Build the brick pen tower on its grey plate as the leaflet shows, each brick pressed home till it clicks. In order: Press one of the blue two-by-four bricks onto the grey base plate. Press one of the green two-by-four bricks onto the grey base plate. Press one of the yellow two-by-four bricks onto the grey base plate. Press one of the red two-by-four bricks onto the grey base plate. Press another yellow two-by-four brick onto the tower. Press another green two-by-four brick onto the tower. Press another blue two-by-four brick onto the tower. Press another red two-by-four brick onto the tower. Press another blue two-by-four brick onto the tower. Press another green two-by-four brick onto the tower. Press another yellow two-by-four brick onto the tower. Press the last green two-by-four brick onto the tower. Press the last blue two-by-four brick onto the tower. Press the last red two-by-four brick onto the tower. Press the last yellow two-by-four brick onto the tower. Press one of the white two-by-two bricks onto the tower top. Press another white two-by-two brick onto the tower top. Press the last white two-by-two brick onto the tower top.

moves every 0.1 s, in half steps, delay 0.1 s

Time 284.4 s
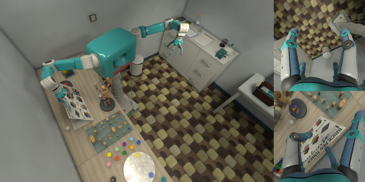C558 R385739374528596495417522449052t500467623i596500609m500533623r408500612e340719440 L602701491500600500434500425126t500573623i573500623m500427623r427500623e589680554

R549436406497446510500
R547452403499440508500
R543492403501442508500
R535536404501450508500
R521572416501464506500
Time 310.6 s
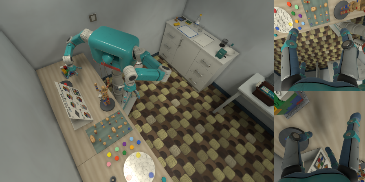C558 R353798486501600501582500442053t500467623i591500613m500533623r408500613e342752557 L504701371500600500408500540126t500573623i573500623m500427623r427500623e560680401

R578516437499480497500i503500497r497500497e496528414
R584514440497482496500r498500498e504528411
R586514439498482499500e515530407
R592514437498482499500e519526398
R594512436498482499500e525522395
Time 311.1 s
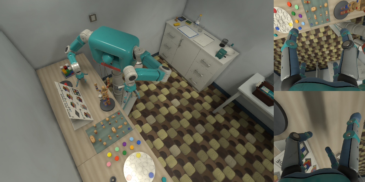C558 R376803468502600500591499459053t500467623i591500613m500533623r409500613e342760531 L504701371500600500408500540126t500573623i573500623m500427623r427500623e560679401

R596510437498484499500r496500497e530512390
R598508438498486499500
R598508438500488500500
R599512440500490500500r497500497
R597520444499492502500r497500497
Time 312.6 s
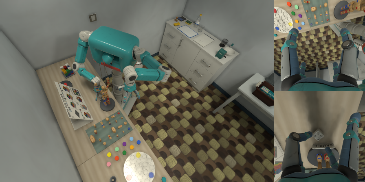C558 R422814438500600500598500478053t500467623i591500613m500533623r408500612e370767487 L504701371500600500408500540126t500573623i573500623m500427623r427500623e560680401

R498548499
R497550501t500504500
R499540502t500504500m500496500
R502522501t500504500m500496500
R502508501t500504500
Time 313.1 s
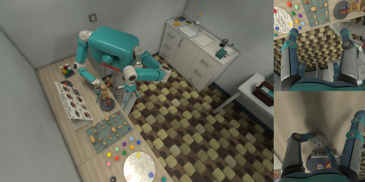C558 R422824438500600500597500478045t500471623i596500609m500530623r408500612e371769489 L504701371500600500408500540126t500573623i573500623m500427623r427500623e560680401

Rt500504500m500496500
Rt500504500m500496500
Rt500504500m500496500
Rt500504500m500496500
Rt500504500m500496500
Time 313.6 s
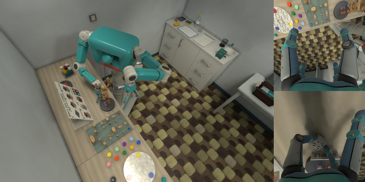C558 R422825438500600500598500478033t500478623i596500608m500524623r408500612e372769490 L504701371500600500408500540126t500573623i573500623m500427623r427500623e560680401

Rt500504500m500496500
R500494500t500505498m500493497
R500478500t500514492i497500502m500479489r498500498
R499460502t500522486i495500504m500467479r501500501
R492442507500502500500t500524484i495500505m500466476r503500503
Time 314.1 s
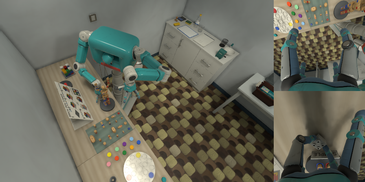C558 R422824437500600500598500478027t500481623i596500609m500521622r408500612e371769489 L504701371500600500408500540126t500573623i573500623m500427623r427500623e560680401

R479432512498504499500i495500504m500466477r504500503
R451434525499512497500t500523486i495500504r504500503
R422440539500520496500i493500505r504500503e429484542
R403452552501524498500e409472557
R395464559501526498500e399456565
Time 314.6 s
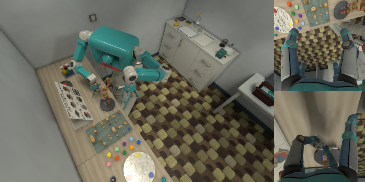C558 R412807443502600499595498469025t500482622i586500617m500521622r413500616e360766494 L504701370500600500408500540126t500573623i573500623m500427623r427500623e560680401

R391472562501528498500e405454579
R391476562503530499500
R392478564503530499500
R394478565503528499500
R400478563502524501500
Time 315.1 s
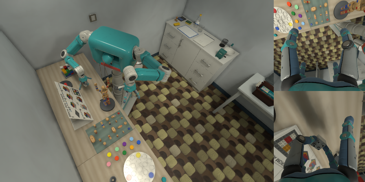C558 R382800459503600499584497445025t500482622i582500619m500521622r415500618e337754517 L504701371500600500408500540126t500573623i573500623m500427623r427500623e560680401

R403480560502522501500
R406482560502520501500
R405482561502516501500e483434592
R401482564502514501500e491428591
R397484569502512501500e491408584
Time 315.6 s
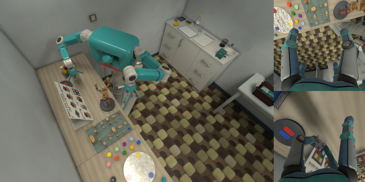C558 R355795476503600500571498430025t500482622i582500619m500521622r415500618e327736543 L504701371500600500408500540126t500573623i573500623m500427623r427500623e560680401

R396486570502510501500e496400573
R395488572501508503500e504404562
R398498576e510414553
R405510575501502503500
R425520562501502503500
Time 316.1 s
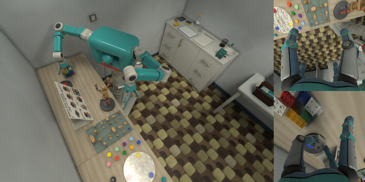C558 R327792495502600500565499424025t500482622i582500619m500521622r415500618e328711562 L504701371500600500408500540126t500573623i573500623m500427623r427500623e560680401

R451522543
R476514524
R494506508
hold
hold
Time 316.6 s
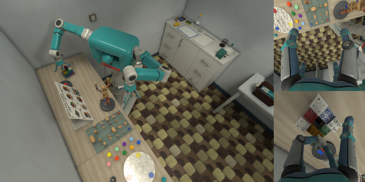C558 R315796505501600501565500424025t500482622i582500619m500521622r415500618e329707566 L504701371500600500408500540126t500573623i573500623m500427623r427500623e560680401

hold
hold
hold
Rt500522487i506500496m500466476r495500496
hold
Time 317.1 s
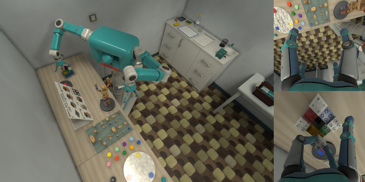C558 R315796505500600501565500424025t500482622i582500619m500521622r415500618e329707566 L504701371500600500408500540126t500573623i573500623m500427623r427500623e560680401

Rr495500496
Ri505500496r494500496
Ri505500496
Ri505500496
Ri505500496r495500495
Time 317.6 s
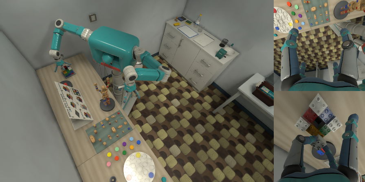C558 R315796505500600501565500424025t500482622i588500615m500521622r410500614e329707566 L504701371500600500408500540126t500573623i573500623m500427623r427500623e560680401

hold
hold
R500514500499500502500
R501530498496500503500
R503528499496500503500
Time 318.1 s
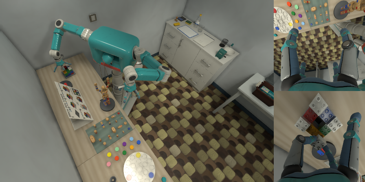C558 R315798505500600501565501424025t500482622i591500613m500521622r406500610e329708566 L504701371500600500408500540126t500573623i573500623m500427623r427500623e560680401

R502518501
R500512500
R500508500
hold
R501500503
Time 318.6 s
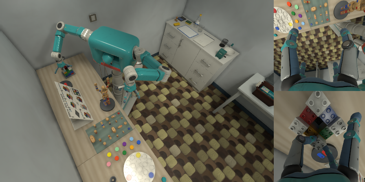C558 R315803505499600499565500424025t500482622i591500613m500520622r406500609e330714566 L504701371500600500408500540126t500573623i573500623m500427623r427500623e560680401

hold
hold
hold
R502510501
R502520501
R500522500
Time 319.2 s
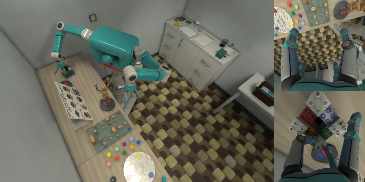C558 R315804505499600499565500424025t500482622i591500613m500520621r406500609e330714566 L504701371500600500408500540126t500573623i573500623m500427623r427500623e560680401

R501522503
R501522503
hold
Ri505500495r498500499
hold
Rt500518491i504500497m500474485r499500499
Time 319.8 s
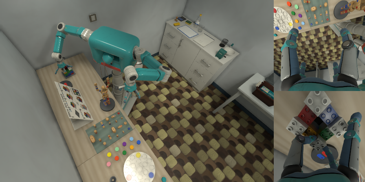C558 R315805504498600499565501424025t500481622i592500613m500519620r405500609e330716566 L504701371500600500408500540126t500573623i573500623m500427623r427500623e560680401

R500512504t500506497i501500500m500490496
R500506504t500499500i499500501m500500501r502500501
R500500504501500498500t500498500m500502500
R500492504t500497500m500502500
R501478503500500500500t500496500m500503500
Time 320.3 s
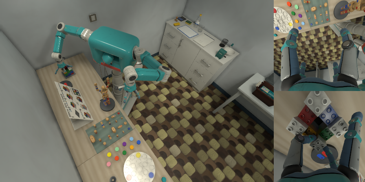C558 R315805504499600499565501424029t500479622i592500612m500521621r405500609e330715566 L504701371500600500408500540126t500573623i573500623m500427623r427500623e560680401

R501470498499500502500t500490500i502500498m500510501r499500500
R501470498t500490501i503500497m500511502
R502466501i504500497m500508502r499500500
R507440503498502499500
R519414502m500502501e508426515
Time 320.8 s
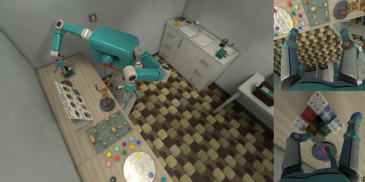C558 R315798504498600499565501424050t500468623i592500612m500531622r404500609e330709566 L504701371500600500408500540126t500573623i573500623m500427623r427500623e560680401

R534406498496498500500e523468535
R544408496e528502544
R549412485i501500499
R549418472
R539436468504500500500
